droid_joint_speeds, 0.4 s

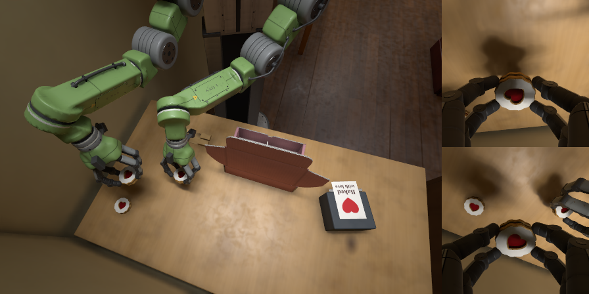R joints 31 -18 74 56 64 -134 -82, 483 -369 990, 21 16 -96, -28 96 9, 41, tips 19 -28 146, 18 29 146, -18 29 146, -18 -28 146. L joints -54 18 22 57 20 -98 -37, 455 -237 881, 31 -13 -94, 50 86 5, 41, tips 19 28 146, 18 -29 146, -18 -29 146, -18 28 146. Torso joints 786. Base. Camera 696 -75 1561, -44 -3 -90, 5 100 -6

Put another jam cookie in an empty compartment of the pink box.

[-0.07, -0.08, 0.01, 0.07, -0.10, 0.00, 0.03, 0.80, 0.000, 0.000, 0.000, 0.000, 0.000, 0.000, 0.000, 0.000, 0.000, 0.000, 0.000, 0.000, 0.22, 0.11, 0.18, 0.18, 0.39, -0.65, 0.01, 0.79, 0.000, 0.000, 0.000, 0.000, 0.000, 0.000, 0.000, 0.000, 0.000, 0.000, 0.000, 0.000, 0.009, 0.000, 0.000, 0.000]
